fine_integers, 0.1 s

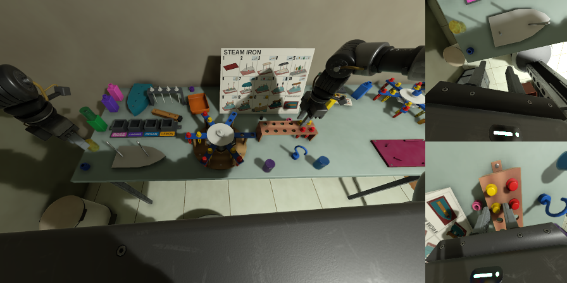R 548 -438 907, -1 0 -100, -100 5 1, 30. L 409 399 1033, 0 0 -100, -48 -87 0, 44. Base. Camera 120 -5 1446, 54 -4 -84, -7 -100 0
54757,-43762,90749,21649,-22740,-85,2957,40912,39949,103318,-30380,7854,-28,4395,0,0,0

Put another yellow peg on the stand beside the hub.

54806,-43690,90290,21663,-22744,9,2957,40866,39974,103321,-30378,7856,-30,4395,3,0,-2
